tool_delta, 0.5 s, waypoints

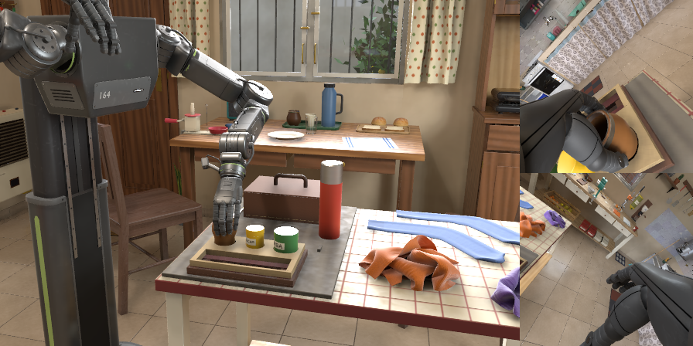R -268 21 835, 0 100 0, 88 0 -48, 81, tips 13 -10 103, 18 89 104, 3 90 105, -11 90 102, -24 88 86. L -88 443 1139, 0 100 0, 15 0 99, 52, tips 13 -7 105, 18 -71 106, 3 -72 105, -11 -66 102, -23 -67 92. Base. Camera 1305, 0 26 96, 100 0 0

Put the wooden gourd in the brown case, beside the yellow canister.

R500500500 L499500512500500500502t500502500i500498500m500498500r500499500l500499500 B500500500
